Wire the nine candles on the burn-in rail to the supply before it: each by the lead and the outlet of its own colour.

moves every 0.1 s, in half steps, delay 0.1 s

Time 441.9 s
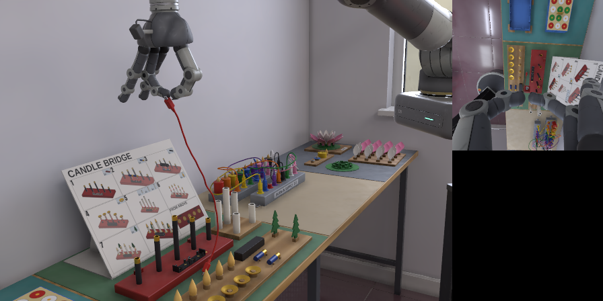C514 R465528494500600500417500556005t500483658i530611668m500511660r470607670e562472481

hold
hold
hold
hold
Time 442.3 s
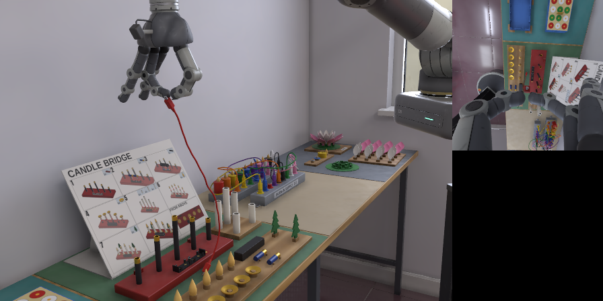C514 R465528494500600500417500556005t500483658i530611668m500511660r470607670e562472481

hold
hold
hold
hold
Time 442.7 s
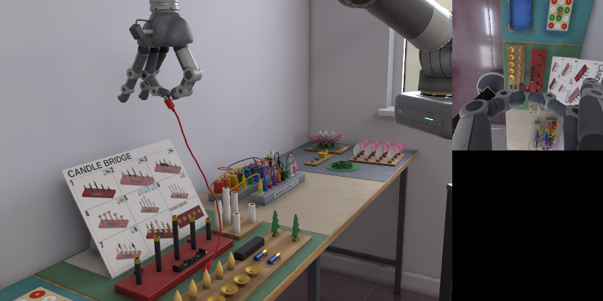C514 R465528494500600500417500556005t500483658i530611668m500511660r470607670e562472481

hold
hold
hold
hold
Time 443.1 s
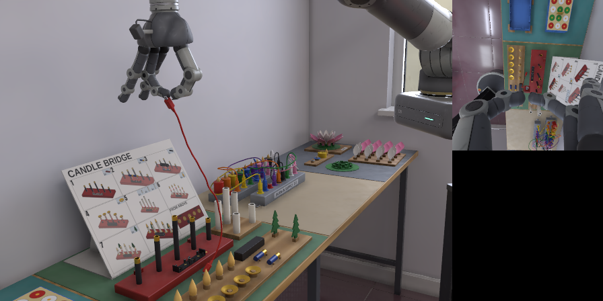C514 R465528494500600500417500556005t500483658i530611668m500511660r470607670e562472481

hold
hold
hold
hold
